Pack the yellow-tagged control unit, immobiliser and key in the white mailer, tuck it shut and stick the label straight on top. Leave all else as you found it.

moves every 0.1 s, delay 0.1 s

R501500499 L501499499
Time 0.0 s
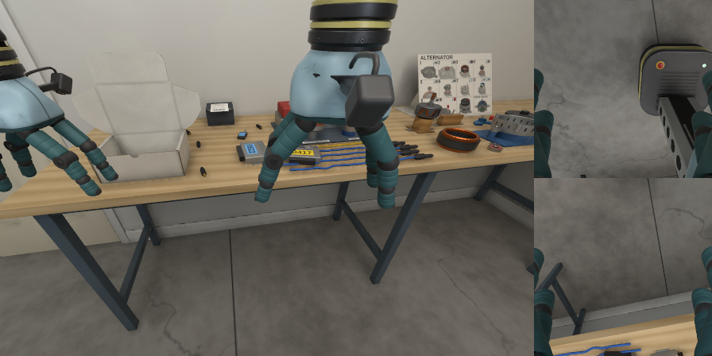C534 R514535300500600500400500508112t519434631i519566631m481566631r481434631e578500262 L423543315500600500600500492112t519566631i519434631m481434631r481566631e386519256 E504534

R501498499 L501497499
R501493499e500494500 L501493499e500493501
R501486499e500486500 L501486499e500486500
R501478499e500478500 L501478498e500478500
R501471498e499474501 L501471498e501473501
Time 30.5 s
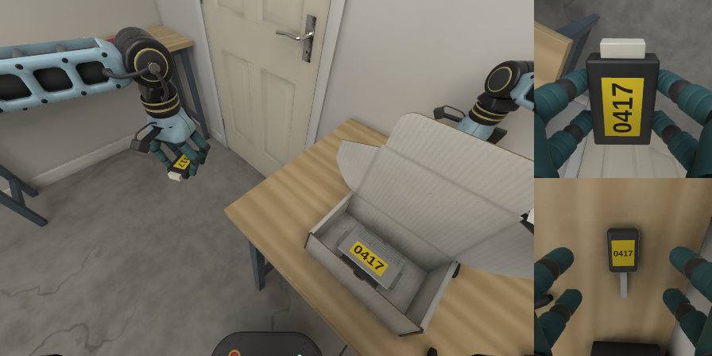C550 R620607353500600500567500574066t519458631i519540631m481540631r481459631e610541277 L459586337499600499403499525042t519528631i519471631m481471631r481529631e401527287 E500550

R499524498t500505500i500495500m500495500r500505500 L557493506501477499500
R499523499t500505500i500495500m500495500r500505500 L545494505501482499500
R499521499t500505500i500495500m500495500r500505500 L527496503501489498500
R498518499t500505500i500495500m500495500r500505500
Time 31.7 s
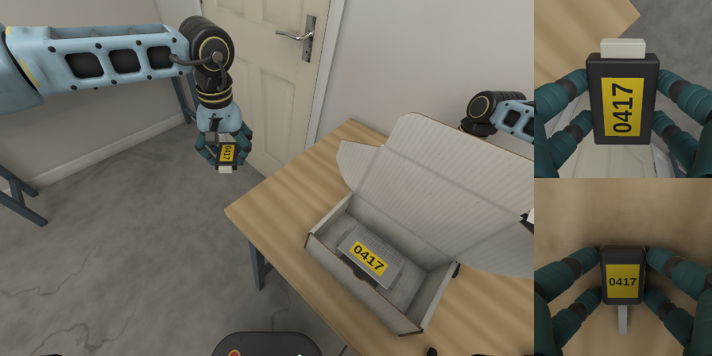C550 R620619353500600500567500575032t519476631i519524631m481524631r481475631e610545278 L476585339500600500400500501042t519528631i519471631m481471631r481529631e414524294 E500550

Rt500502500i500498500m500498500r500502500
R499498499t500509497i500486496m500486496r500513496
R499491499t500517493i500474489m500475489r500525490
R499482498t500522490i500467484m500468484r500532485
R498472497
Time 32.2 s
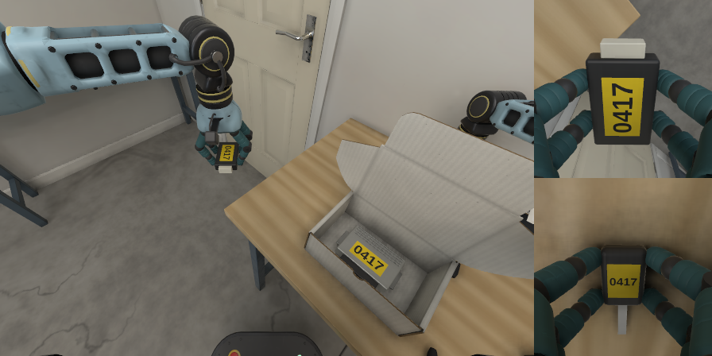C550 R620618353500600500567500575028t519479631i519523631m481522631r481477631e610545278 L476585339500600500400500501042t519528631i519471631m481471631r481529631e414524294 E500550

R497465497t500520492m500469485
R496456496r500530486 L499499498500499500500
R495447495
R493438494
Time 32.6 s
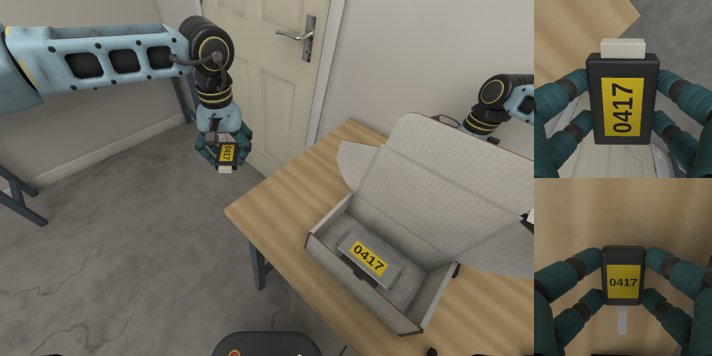C550 R619606352500600501567500575028t519479630i519523631m481522631r481478631e612540275 L476585339500600500400500501042t519528631i519471631m481471631r481529631e414524294 E500550

R493433493
R493433493e495477498
R494438493e493477501 Le502497499
R494448494
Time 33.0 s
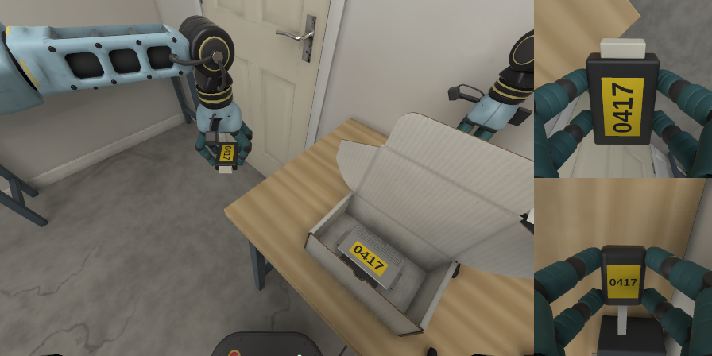C550 R618585350500600501567499575028t519479630i519523631m481522631r481478631e611533273 L476584339500600500400500500042t519528631i519471631m481471631r481529631e414524294 E500550

R495460495
R497475496
hold
hold
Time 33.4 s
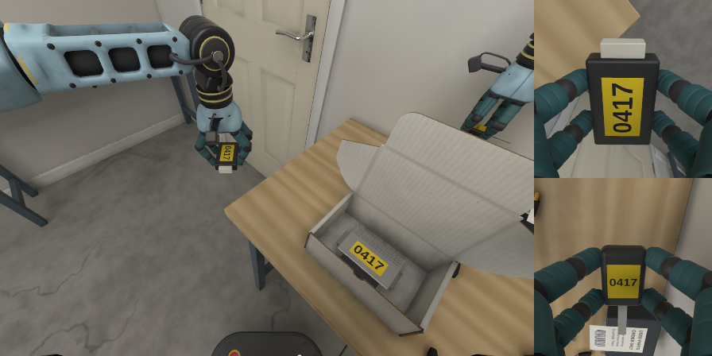C550 R617572349500600501567500575028t519479630i519523631m481522631r481478631e610530273 L477584339500600500400500500042t519528631i519471631m481471631r481529631e415523294 E500550

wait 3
L498499499
R498499499 L497500499
R497498499 L496500499
hold
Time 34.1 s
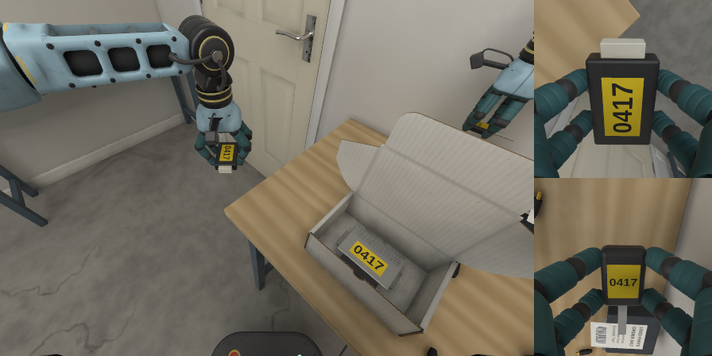C550 R616572349500600500567500575028t519479630i519523631m481522631r481478631e610529273 L476584339500600500400500500042t519528631i519471631m481471631r481529631e414523293 E500550

hold
hold
hold
B499501496
B497503488
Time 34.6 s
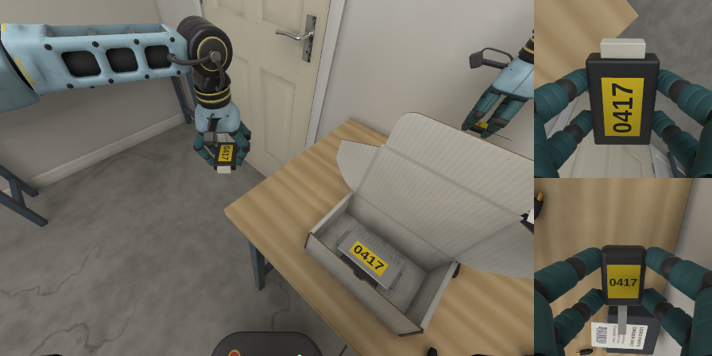C550 R616572349500600500567500575028t519479630i519523631m481522631r481478631e610529273 L476585339500600500400500500042t519528631i519471631m481471631r481529631e414523293 E500550

R499499498 B494507476
B491510465
B488513454
B486515445
